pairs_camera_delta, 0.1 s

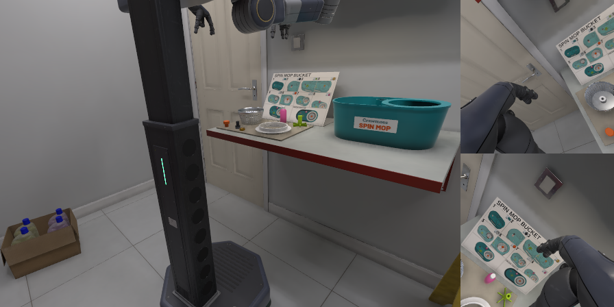R 232 -560 1154, 6 94 35, 63 -31 71, 96, tips 15 -12 123, 23 106 124, 6 106 125, -10 40 66, -21 39 60. L -132 -620 1232, 6 94 35, -63 31 -71, 96, tips 15 12 123, 23 -106 124, 6 -106 125, -10 -40 66, -22 -39 59. Base. Camera 1203, -6 -94 -35

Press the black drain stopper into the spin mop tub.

R: position x=+0 y=+0 z=+4 rotation rx=-0.1 ry=+0.0 rz=+0.0 thumb thumb_x=+0 thumb_y=+0 thumb_z=+0 index index_x=+0 index_y=+0 index_z=+0 middle middle_x=+0 middle_y=+0 middle_z=+0 ring ring_x=+0 ring_y=+0 ring_z=+0 little little_x=+0 little_y=+0 little_z=+0 | L: position x=+0 y=+0 z=+4 rotation rx=-0.2 ry=+0.0 rz=+0.0 thumb thumb_x=+0 thumb_y=+0 thumb_z=+0 index index_x=+0 index_y=+0 index_z=+0 middle middle_x=+0 middle_y=+0 middle_z=+0 ring ring_x=+0 ring_y=+0 ring_z=+0 little little_x=+0 little_y=+1 little_z=+0 | base forward=+0 left=+0 turn_left=+0.0
